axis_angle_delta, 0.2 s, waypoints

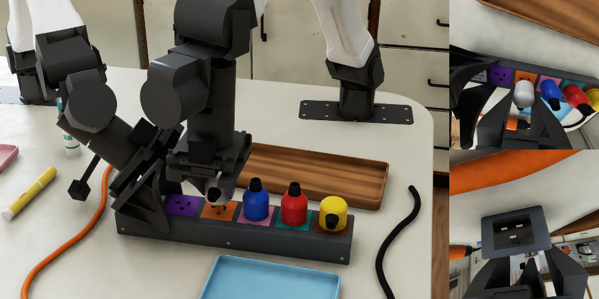R 417 43 27, 6 78 -62, -100 8 1, 60. L 418 114 75, 11 -3 -99, 8 100 -2, 33. Camera 1127 253 601, -83 -15 -54, -16 99 -3

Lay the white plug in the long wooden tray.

right position: 0.0 0.0 0.0; rotation: -0.67 0.71 0.23 0.3; gripper: 5.0
left position: -0.9 0.2 1.0; rotation: -0.21 -0.97 -0.10 4.8; gripper: 2.9
